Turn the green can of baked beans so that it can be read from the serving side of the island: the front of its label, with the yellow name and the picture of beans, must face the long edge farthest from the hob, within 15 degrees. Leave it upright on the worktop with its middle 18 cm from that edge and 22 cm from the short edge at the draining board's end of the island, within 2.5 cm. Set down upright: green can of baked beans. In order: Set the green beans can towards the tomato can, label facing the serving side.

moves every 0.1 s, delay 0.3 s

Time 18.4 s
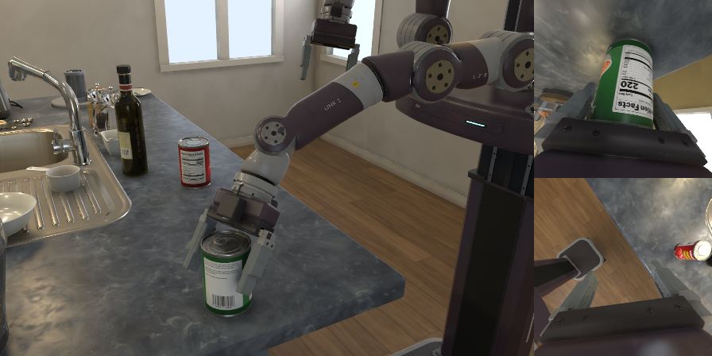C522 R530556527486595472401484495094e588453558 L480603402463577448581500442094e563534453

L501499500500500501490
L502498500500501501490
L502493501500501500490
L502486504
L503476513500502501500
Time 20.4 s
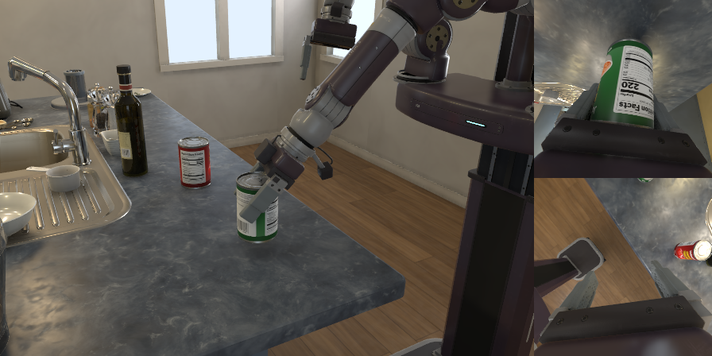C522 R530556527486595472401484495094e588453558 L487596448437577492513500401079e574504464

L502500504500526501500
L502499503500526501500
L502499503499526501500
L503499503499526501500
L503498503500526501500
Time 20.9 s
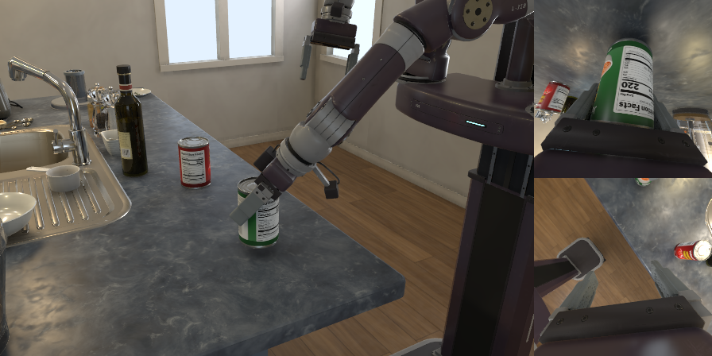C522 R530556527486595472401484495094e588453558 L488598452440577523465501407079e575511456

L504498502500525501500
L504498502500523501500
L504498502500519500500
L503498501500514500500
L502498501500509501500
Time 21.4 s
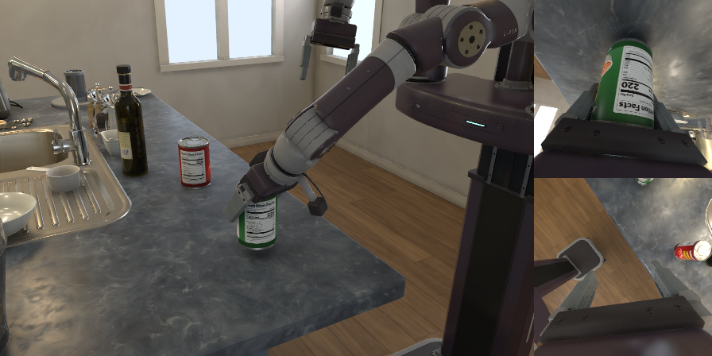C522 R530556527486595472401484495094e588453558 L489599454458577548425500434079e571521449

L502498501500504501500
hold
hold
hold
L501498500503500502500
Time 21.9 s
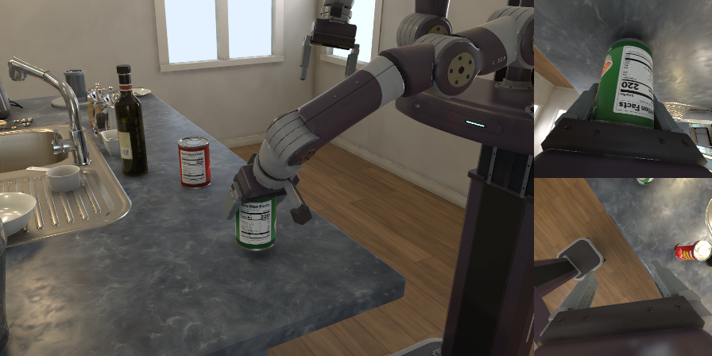C522 R530556527486595472401484495094e588453558 L490599454470577557412500453079e568531447

L501499501507500504500
L502502501506500503500
L502503500504500502500
L502503500
L502501500
hold
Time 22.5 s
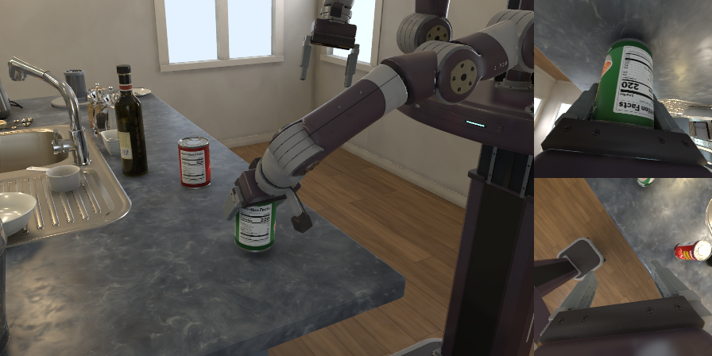C522 R530556527486595472401484495094e588453558 L490600455467571562412500453079e568535445

hold
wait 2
L501500500
L501502500
L502503501
L502503501
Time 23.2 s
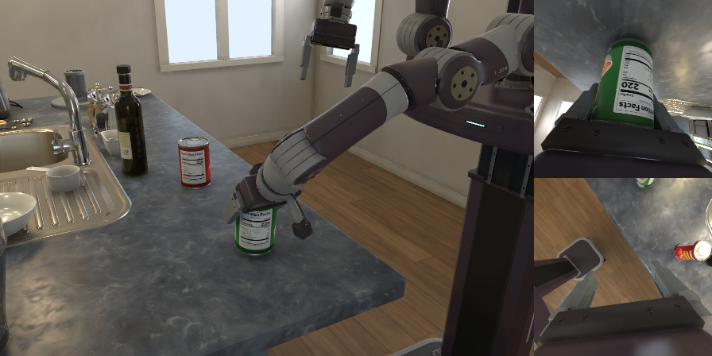C522 R530556527486595472401484495094e588453558 L490601454466570563412500453079e569535445

L502498500
hold
hold
hold
hold
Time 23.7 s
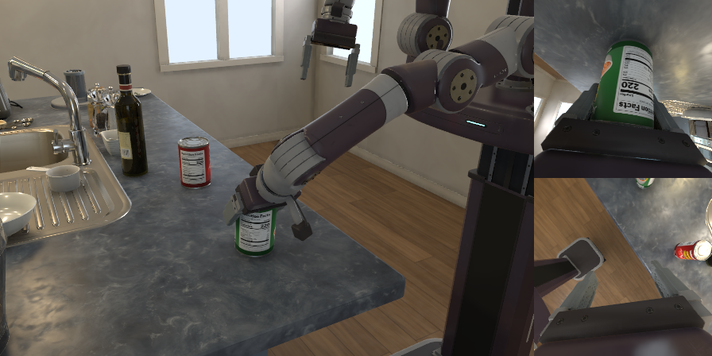C522 R530556527486595472401484495094e588453558 L490602455467571562412500453079e568537445

hold
L501499501500500500515
hold
L502499501
hold
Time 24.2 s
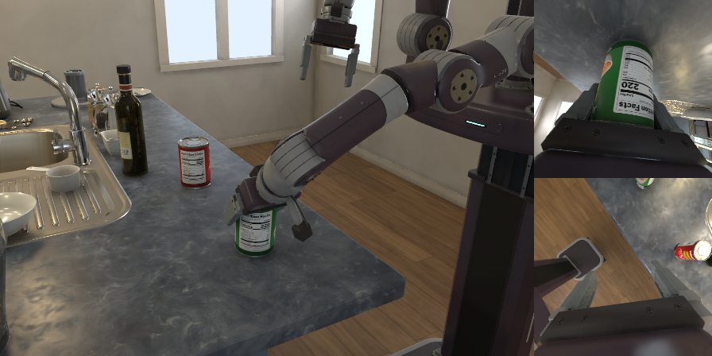C522 R530556527486595472401484495094e588453558 L490602454466570563412500453079e568537445

L503495499
L504486496
L505475493
L508465491
L512456490
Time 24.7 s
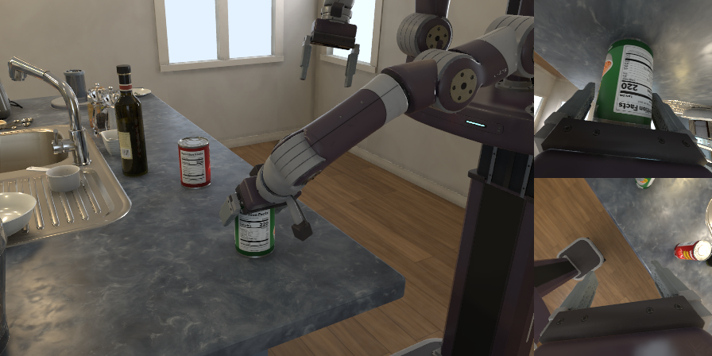C522 R530556527486595472401484495094e588453558 L490601454467570563412500453094e568536444

L517451490
L523453492
L529461496
L530472499
L527483501
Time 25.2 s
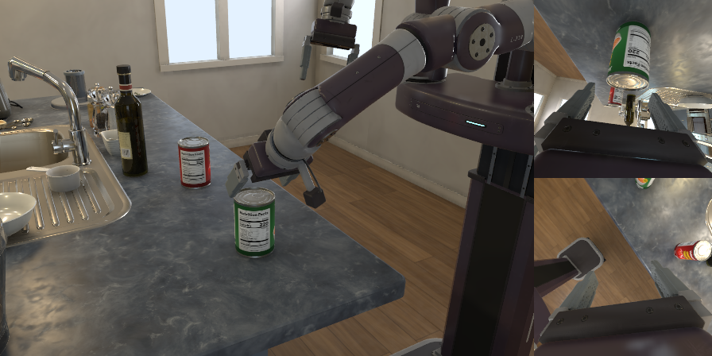C522 R530556527486595472401484495094e588453558 L495582449466570563412500452094e572517442

L519491501
hold
hold
L501500501
hold
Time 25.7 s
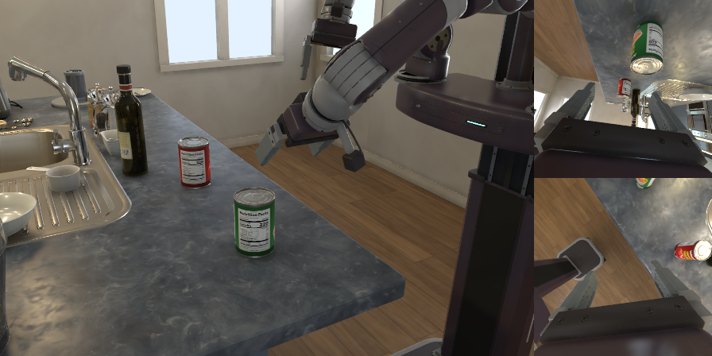C522 R530556527486595472401484495094e587453558 L508569449466570563412499452094e582499443

hold
hold
hold
hold
hold
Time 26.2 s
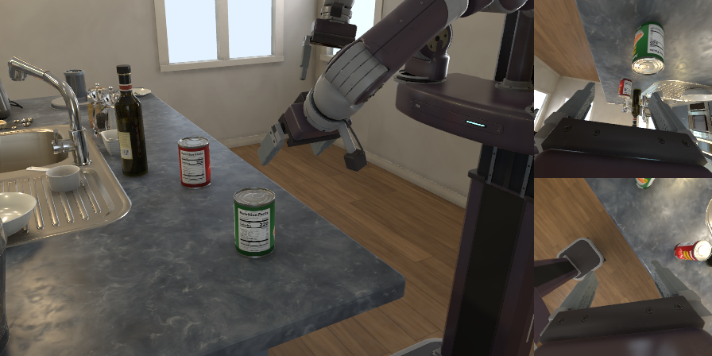C522 R530556527486595472401484495094e588453558 L508569449467570563412500453094e582499443

hold
hold
hold
hold
hold
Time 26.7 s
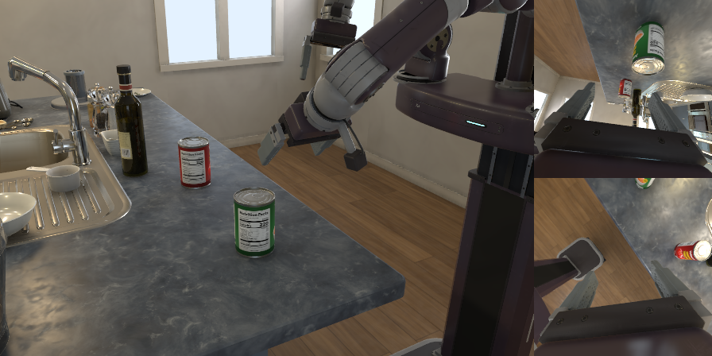C522 R530556527486595472401484495094e588453558 L508569449467570563412500453094e582499443

hold
hold
hold
hold
hold
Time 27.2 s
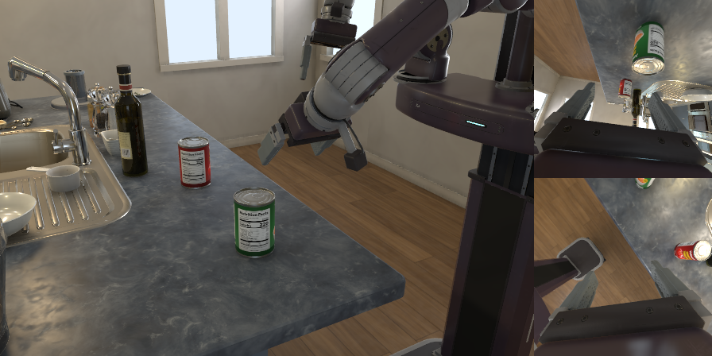C522 R530556527486595472401484495094e588453558 L508569449467570563412500453094e582499443

done
